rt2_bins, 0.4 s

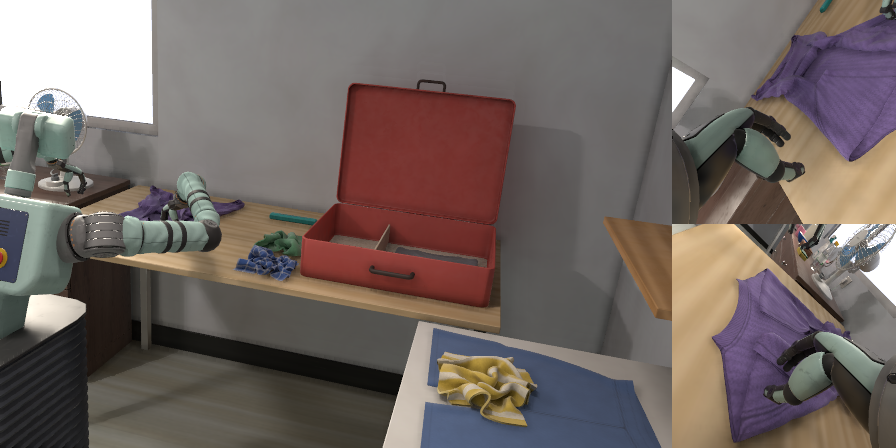R 659 -129 41, 0 1 -100, 44 90 0, 32, tips 12 17 105, 18 62 105, 4 62 105. L 642 224 123, 0 0 -100, -97 25 0, 35, tips 12 -16 104, 18 -63 105, 3 -63 105. Base. Camera -1121 -1122 748, 93 22 -31, 26 -96 8

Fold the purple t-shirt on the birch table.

0 128 131 114 127 129 133 154 128 128 128 128 128 128 128 128 128 128 128 128 128 128 128 143 128 128 128 128 128 128 128 128 128 128 128 128
